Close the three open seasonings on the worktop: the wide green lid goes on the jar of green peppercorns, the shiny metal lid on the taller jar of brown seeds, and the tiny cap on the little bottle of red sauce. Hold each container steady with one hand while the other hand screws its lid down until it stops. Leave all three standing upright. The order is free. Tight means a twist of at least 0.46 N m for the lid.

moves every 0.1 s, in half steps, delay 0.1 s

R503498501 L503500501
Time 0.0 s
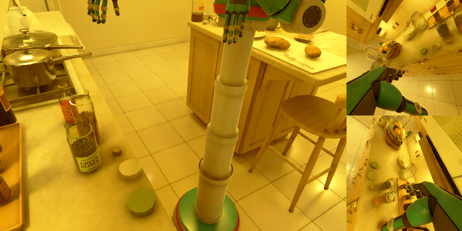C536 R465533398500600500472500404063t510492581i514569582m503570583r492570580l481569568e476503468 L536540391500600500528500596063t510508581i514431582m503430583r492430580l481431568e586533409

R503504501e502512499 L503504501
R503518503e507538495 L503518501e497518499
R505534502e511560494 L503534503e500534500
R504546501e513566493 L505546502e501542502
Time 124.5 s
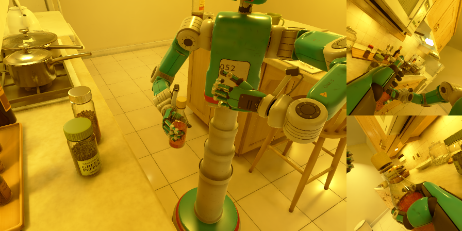C536 R509594369574503433434492426027t510516580i513562584m503542582r492550580l482559572e493599459 L534555362483500599599500517000t543437553i515447569m503444573r491449569l479455560e594543365

R390494556500540500500
R390494554498542501500
R389496552498546501500t503532486i501482500r500499499l499496501
R388498550500548500500
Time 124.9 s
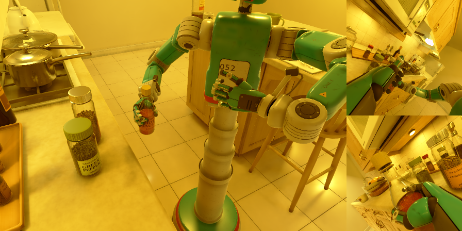C536 R486592381553503416416492446027t510515580i513562584m503542582r492552581l482558572e491589472 L534555362483500599599500517000t543437553i515447569m503444573r491449569l479455560e594543365

R388498548500550500500
R386500544500552500500
R385502541500554500500
R386506536500554500500
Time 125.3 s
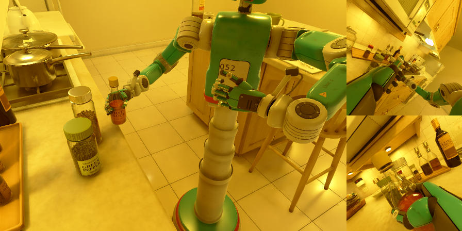C536 R461592390521503402403491479024t510516580i514556584m503542582r492551580l482558572e499593473 L534555362483500599599500517000t543437553i515447569m503444573r491449569l479455560e594543365

R386510532502556499500
R390512526502554499500
R401514520499548498500
R418516514499540498500
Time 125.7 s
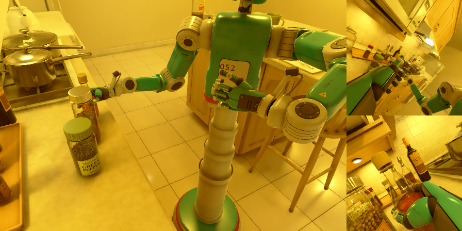C536 R436593396483504402402491517024t510516580i514556584m503542582r492551580l482558572e504604456 L534555362483500599599500517000t543437553i515447569m503444573r491449569l479455560e594543365

R440516511500530500500
R463518504500520500500t502522493i500492501m500495499r500499500l500497501
R484514503499512498500t500505499i500498500m500499500r500499500l500499500
R496510501t500499500i500501500m500501500r500502500l501500500
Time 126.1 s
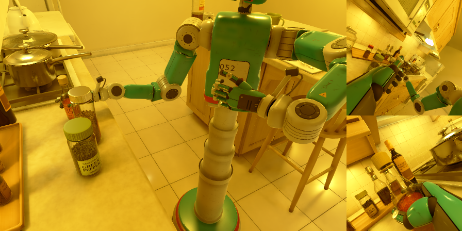C536 R421597398462503408408491538025t510515580i514557584m503543582r492550580l482558572e500606444 L534555361483500599599500517000t543437553i515447569m503444573r491449569l479455560e595543365

Rt500498500i500502500m500503499r500505500l500501500
R503502501t499493501i500506500m500509500r500508500l499506498
Rt499479500i500521491m500528499r500516500l498515492
R503500503t499474496i500526485m500527498r500517499l499518488
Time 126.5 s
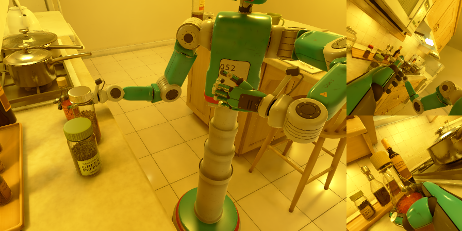C536 R421598399460503409409492540035t511510581i514562584m503547582r492555580l482560571e500606443 L534555362483500599599500517000t543437553i515447569m503444573r491449569l479455560e594543365

R507498514t500479495i500523484m500520497r500514498l500510493
R511498519t500493497i501512489r500509498l500501499 L503498503
R509498514t500501500i500500499
R505498507i500492505l500498502
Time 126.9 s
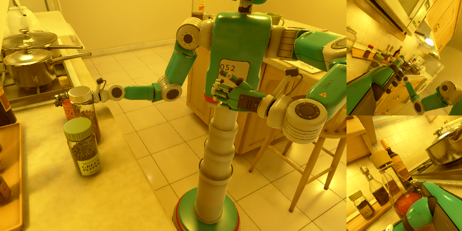C536 R422599401460503409409492540063t510484578i514589570m503574581r492573578l481575562e501606445 L534555361483500599599500517000t543437553i515447569m503444573r491449569l479455560e594543365

Ri500490507
Ri500490507
Ri500493505
hold
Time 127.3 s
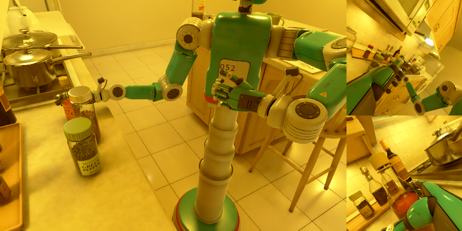C536 R422599401460503409409492540063t510488579i514579577m503575580r492575578l481573564e502606446 L534555361483500599599500517000t543437553i515447569m503444573r491449569l479455560e594543365

Ri500498501 L507498502
R505498502 L510498503
hold
R504498501
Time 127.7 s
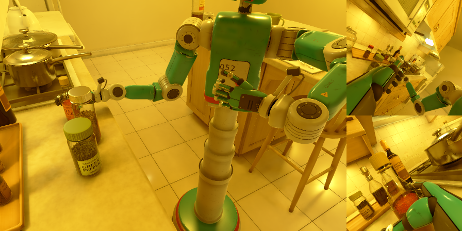C536 R422598401460503409409492540063t510488579i514575580m503575580r492575578l481573564e502606446 L535555361483500599599500517000t543437553i515447569m503444573r491449569l479455560e595543365

hold
R503498501
R505494509t500497498i500504497m500504497r500504497l500504497
R513484530t500496497
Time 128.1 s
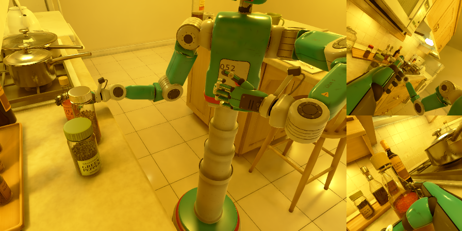C536 R422598401460503409409492540063t510488579i514575580m503575580r492575578l481573564e502606445 L535555361483500599599500517000t543437553i515447569m503444573r491449569l479455560e595543365

R521470552t500496498
R532458573
R544450576
R553446553
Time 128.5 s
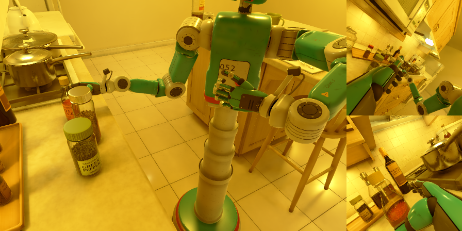C536 R426593411460503409409492540063t510484577i514578577m503578577r492579575l481577561e506606452 L535555362483500599599500517000t543437553i515447569m503444573r491449569l479455560e595543365

R557448531
R551458518
R538470512
R520484508
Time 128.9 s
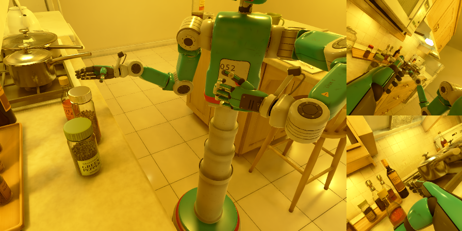C536 R437583419460503409409492540063t510483577i514579577m503579577r492579575l481577561e514606456 L535555361483500599599500517000t543437553i515447569m503444573r491449569l479455560e595543365

hold
hold
R501498502
hold
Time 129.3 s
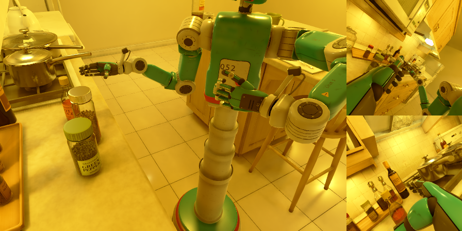C536 R439581420460503409409492540063t510483577i514579577m503579577r492579575l481577561e516606457 L535555362483500599599500517000t543437553i515447569m503444573r491449569l479455560e595543365

hold
hold
hold
hold
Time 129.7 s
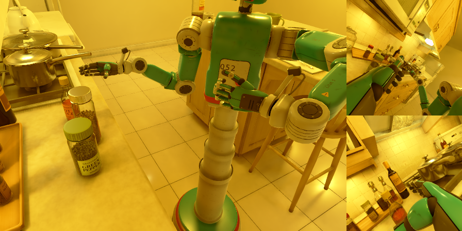C536 R439581420460503409409492540063t510483577i514579577m503579577r492579575l481577561e516606457 L535555361483500599599500517000t543437553i515447569m503444573r491449569l479455560e595543365

hold
hold
hold
hold
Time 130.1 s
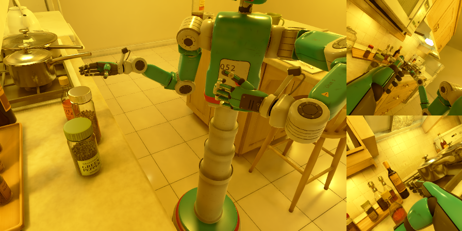C536 R439581420460503409409492540063t510483577i514579577m503579577r492579575l481577561e516606457 L535555361483500599599500517000t543437553i515447569m503444573r491449569l479455560e595543365

hold
hold
hold
hold
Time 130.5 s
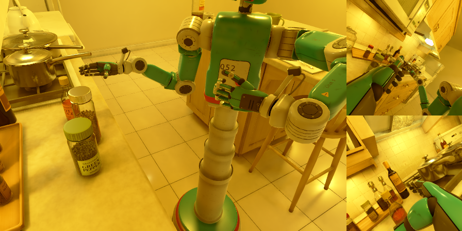C536 R439581420460503409409492540063t510483577i514579577m503579577r492579575l481577561e516606457 L535555361483500599599500517000t543437553i515447569m503444573r491449569l479455560e595543365

hold
hold
hold
hold
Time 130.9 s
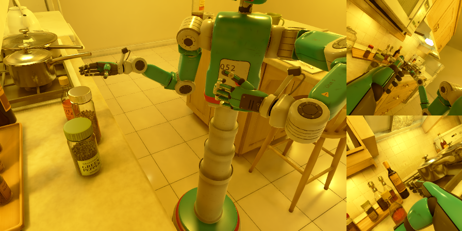C536 R439581420460503409409492540063t510483577i514579577m503579577r492579575l481577561e516606457 L535555361483500599599500517000t543437553i515447569m503444573r491449569l479455560e595543365

done
